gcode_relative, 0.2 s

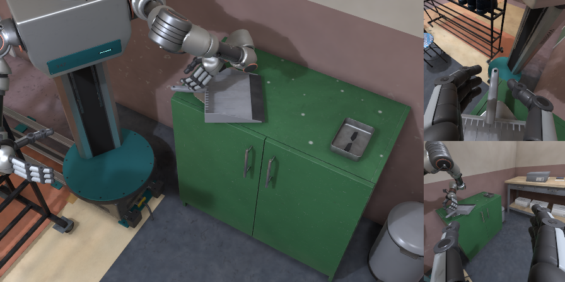R 567 -229 1112, 27 95 -16, 96 -28 -1, 126, tips 0 -75 145, 23 74 147, 0 74 147, -23 74 147. L 296 307 927, -31 -72 -62, -91 41 -2, 46, tips 0 33 144, 23 -31 146, 0 -31 146, -23 -31 146. Base. Camera 1496 -212 2180, -56 29 -78, 46 89 0

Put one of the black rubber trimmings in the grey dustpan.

T2 G91 G1 X0.6 Y0.2 Z8.2 A0.0 B0.0 C0.0 S45.9
